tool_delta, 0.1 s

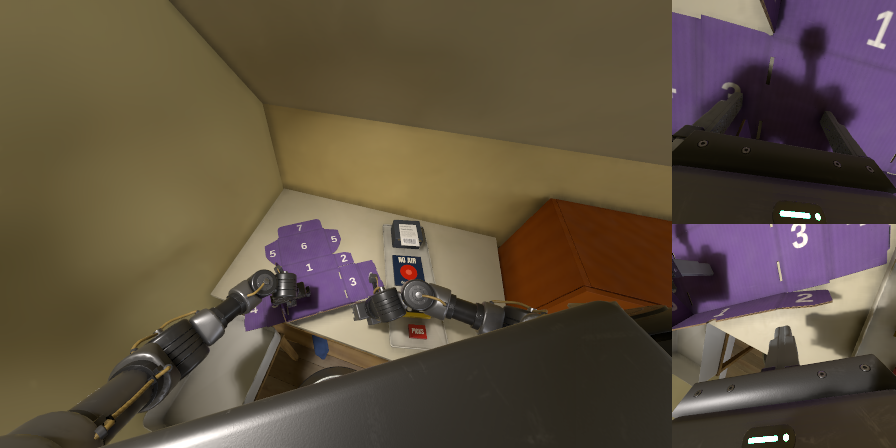R 80 788 251, -28 93 22, 93 21 30, 0. L -169 858 323, -6 98 20, 96 0 28, 110. Base. Camera 875, 0 78 63, 100 0 0

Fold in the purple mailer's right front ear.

R491511543499487503501 L499500510500500500500
